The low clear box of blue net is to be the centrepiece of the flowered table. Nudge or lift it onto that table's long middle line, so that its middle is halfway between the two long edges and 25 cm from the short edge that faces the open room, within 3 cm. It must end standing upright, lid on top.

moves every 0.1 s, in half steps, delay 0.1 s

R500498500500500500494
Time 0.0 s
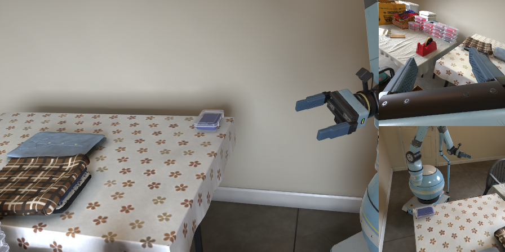C524 R561609478403507475474463589094e627511551

R497502514500500496500
R488506533501502490500
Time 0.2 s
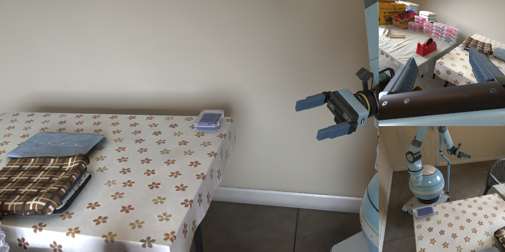C524 R561609478403507475474463589094e627511551

R480510558500504484500
R473514580500506478500
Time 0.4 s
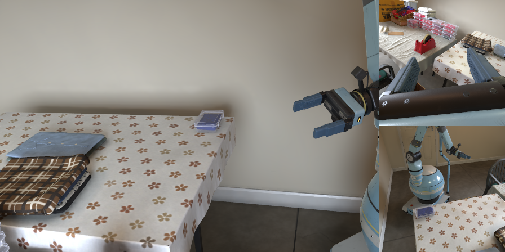C524 R559610482404511476473464590088e628510553

R470520597501506474500
R467522603501506472500
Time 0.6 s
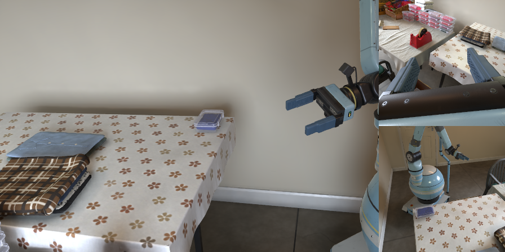C524 R556612491404519478472466590088e630507559

R467522605501508472500
R467520605501508472500
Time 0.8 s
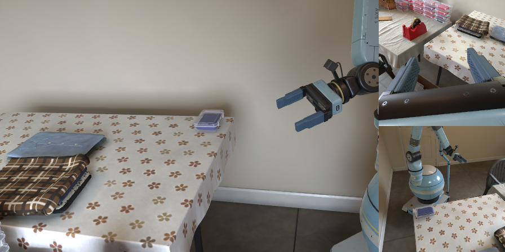C524 R553614502406529480471469591088e634504565

R466522607501508472500
R469522605501506470500
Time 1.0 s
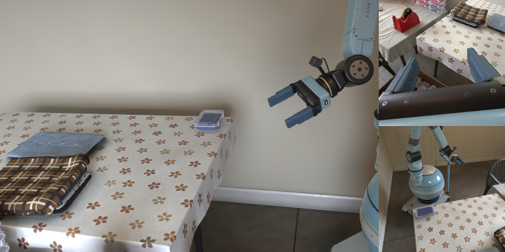C524 R549617513409538483471472591088e639502571

R469522605501506472500
R471520605501506472500
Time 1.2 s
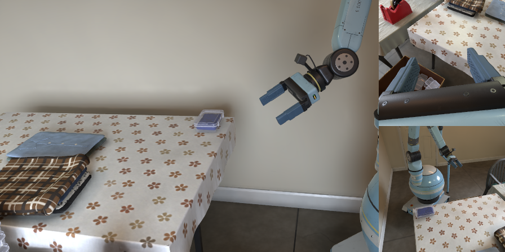C524 R546619524413547485470474592088e642501575

R469522605501506472500
R471522605501506472500
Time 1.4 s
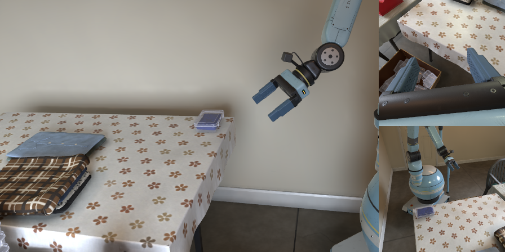C524 R542622535418555487469477592088e645500579

R470524607501506474500
R473522606501506476500
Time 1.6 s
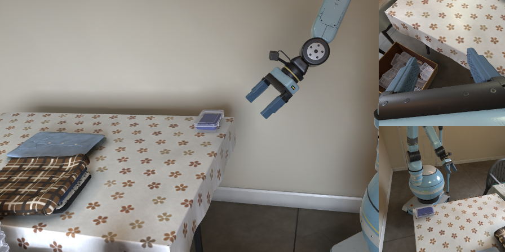C524 R539625546424563488469480593088e646500582

R473522606501506476500
R475522604501504474500
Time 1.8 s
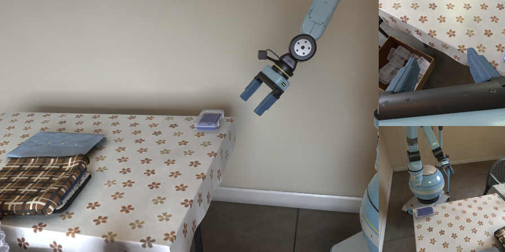C524 R536627557429570490469483594088e645500585

R475524606501504476500
R475524606500504478500
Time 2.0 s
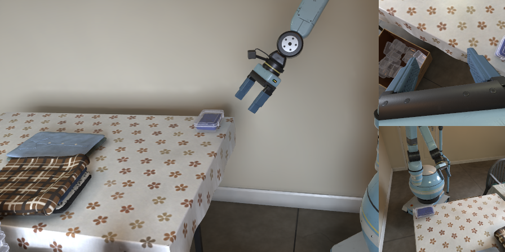C524 R534629565434575491469485594088e642500588

R475524606502504480500e462512518
R475524604500504480500
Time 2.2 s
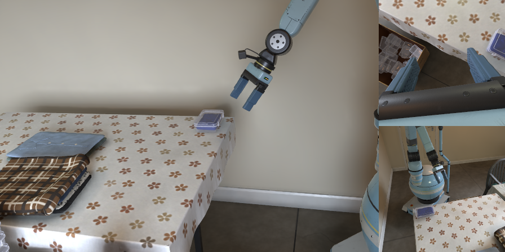C524 R531633579442581492469487594088e639501592

R477524602500504482500
R479526606500504484500e451518509
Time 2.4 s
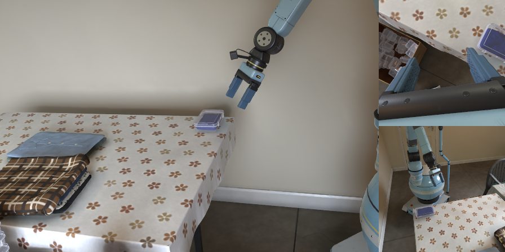C524 R528635590447585492470490595088e635503593

R479526604499504486500e450522517
R479526604499504488500
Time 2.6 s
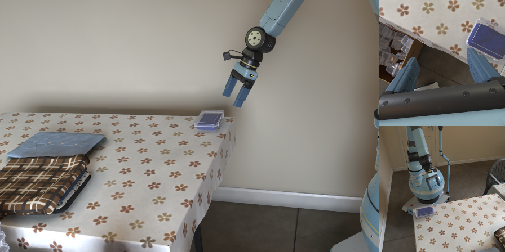C524 R525638601452587493470492595088e630505595

R481528607499504490500
R483530603497502492500
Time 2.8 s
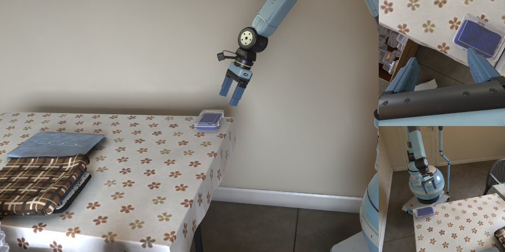C524 R523641612456589493471493596088e625507597

R485532603496502498500
R487534603496502502500
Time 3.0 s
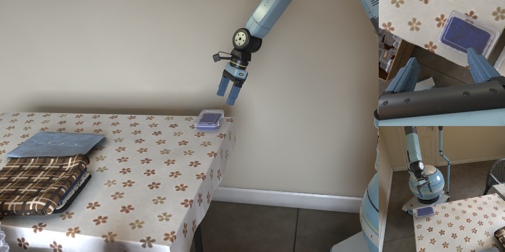C524 R521645623458590492472496596088e620510603

R491536600495502508500e481532586
R496538590495500513500e489532587
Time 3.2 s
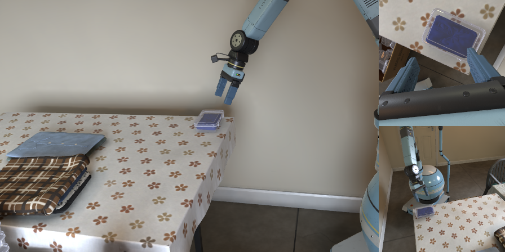C524 R520649634457590491472497596088e617513611

R502532575494500515500e499528584
R505526551495500513500e511524582
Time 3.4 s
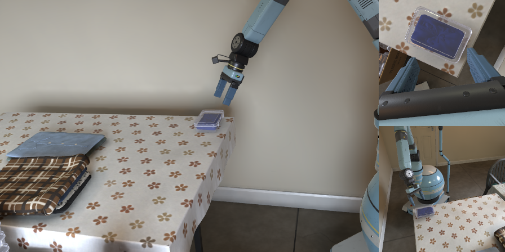C524 R520653643453587489472498596088e615517619

R505514529497500510500e518516562
R505504511499500506500e511508531
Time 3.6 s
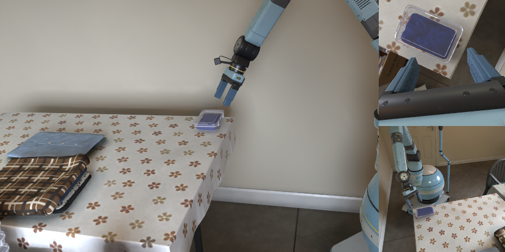C524 R520656648449585487473498596088e616519628

R502498500
hold
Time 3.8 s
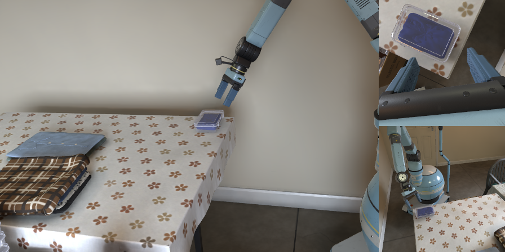C524 R521656648448584487472498596088e617520631

hold
hold
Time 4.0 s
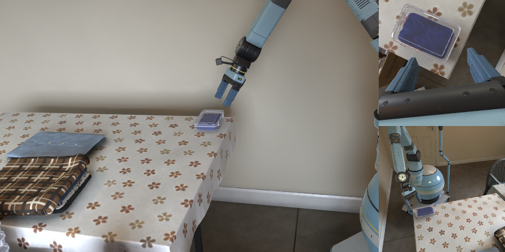C524 R520656648448584487473498596088e617520632

hold
R500496498
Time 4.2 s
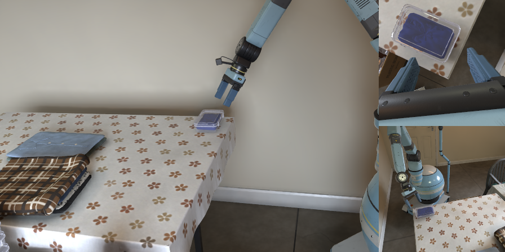C524 R520656648448584487473498596088e617520632

R500494498
hold
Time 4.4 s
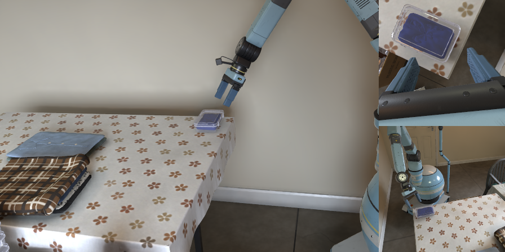C524 R520656648448584487473498596088e617520631

hold
R502500498
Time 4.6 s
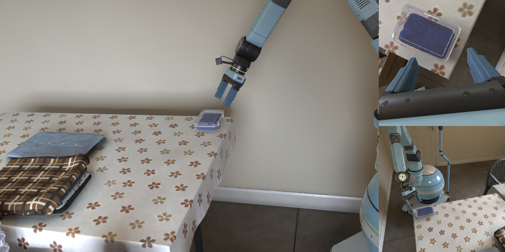C524 R520656648448584487473498596088e617520631

R503516494500502498500
R501536492501504494500
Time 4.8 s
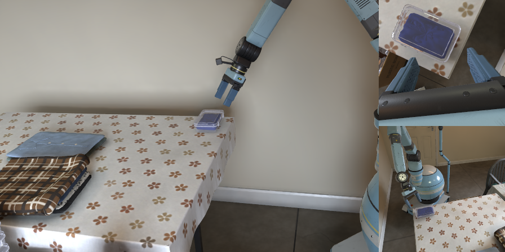C524 R521656648448584487473498596088e617520631

R495554487503504492500
R494558483503504490500
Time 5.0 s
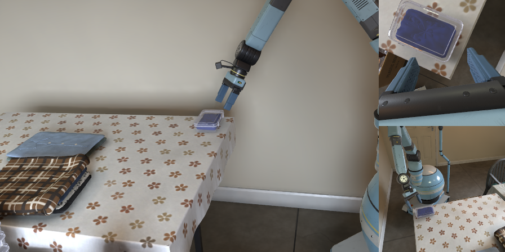C524 R521661647450586488474498597088e615522632

R488552479
R480534478
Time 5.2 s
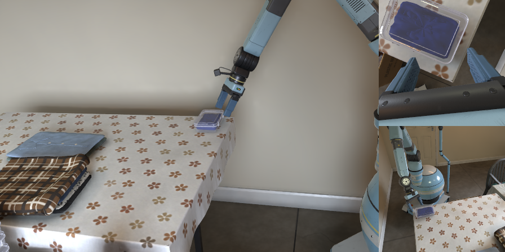C524 R520667645452587489475498597088e610525632

R472518475
R462504458
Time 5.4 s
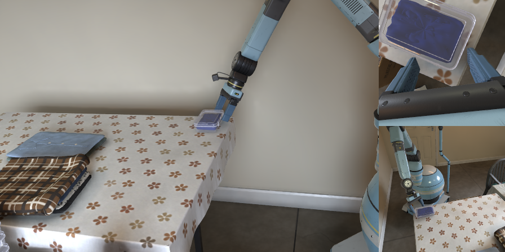C524 R517671643453587490475498597088e607528633

R449498446
R438496437
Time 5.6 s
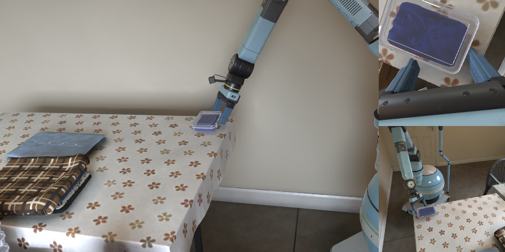C524 R513671638453587489475498597088e604529631

R433496433
R433496433
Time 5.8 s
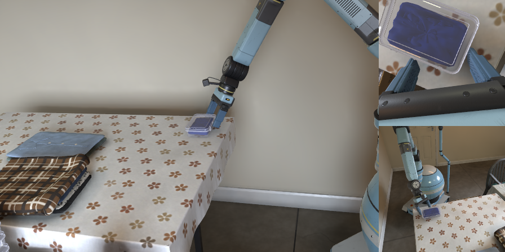C524 R506671632453587490475498597088e599530625

R433498431500500502500
R433498431
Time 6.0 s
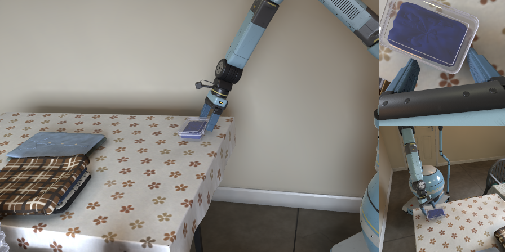C524 R499671625453587489475498597088e594531618

R433498433
R433496431500500502500
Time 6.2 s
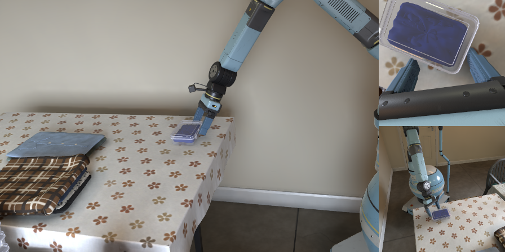C524 R492671618452587489475498597088e590533611

R433496431
R431496430
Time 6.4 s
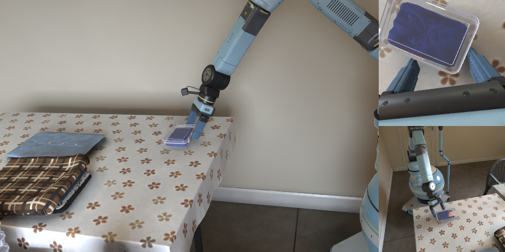C524 R485671610452587489475499597088e586535604

R431498428500500502500
R433498433
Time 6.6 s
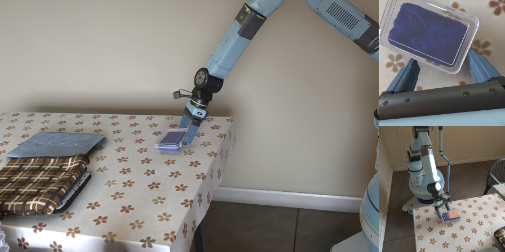C524 R478671603452587489475499597088e582538596

R433498433500500504500
R433496431
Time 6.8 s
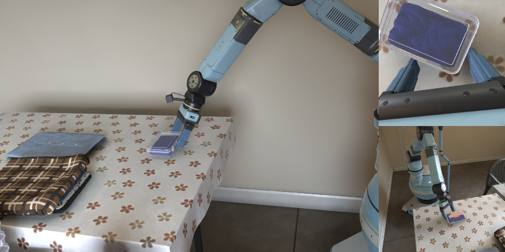C524 R471671596451586489475499597088e578542588

R437496435
R442498438502500502500
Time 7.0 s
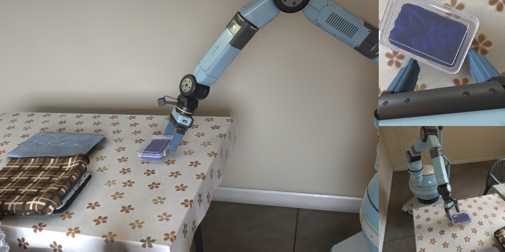C524 R466671591450586489476499597088e575545582

R453498453
R467498466
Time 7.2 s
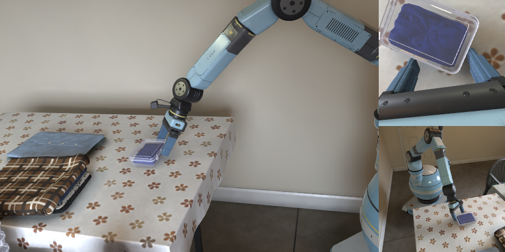C524 R458671583450586489475498597088e573549575

R484496484
hold
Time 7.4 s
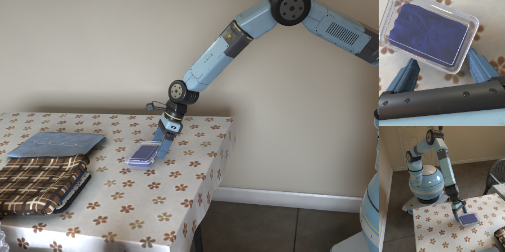C524 R456672580450586489476498597088e571552571

hold
hold
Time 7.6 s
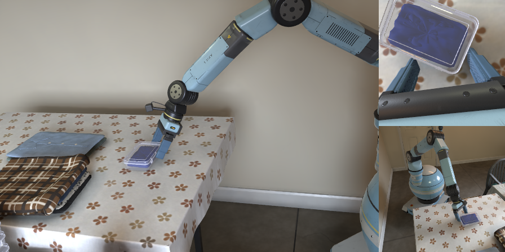C524 R455671580450586489476498597088e571553570

hold
hold
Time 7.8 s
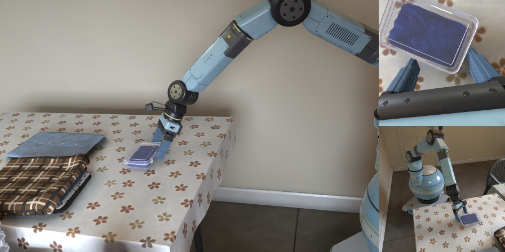C524 R455671580449586489476498597088e571553570

R519484510
R538466520500500500506
